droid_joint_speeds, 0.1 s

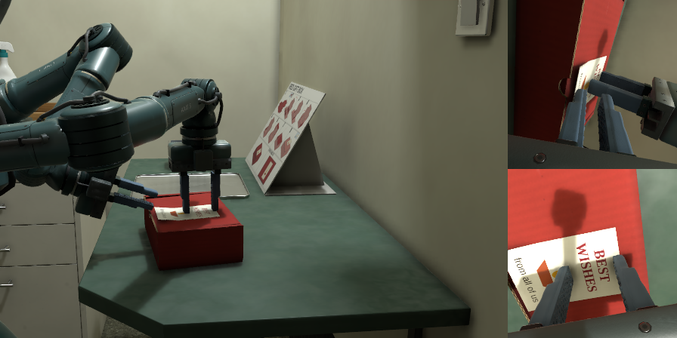R joints 98 10 -89 76 97 -94 -34, 498 -1 883, 1 1 -100, 99 16 1, 44. L joints 121 -8 -116 126 -124 103 55, 402 -6 899, 92 15 -36, 35 5 93, 14. Torso joints 244. Base. Camera 467 -985 1185, 13 96 -23, 99 -13 1

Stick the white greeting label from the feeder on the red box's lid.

[0.05, 0.28, 0.06, 0.74, 0.11, -0.04, 0.49, 0.60, 0.60, 0.52, -0.09, 0.67, 0.31, -0.63, 0.10, 0.82, 0.006, 0.000, 0.000, 0.00]
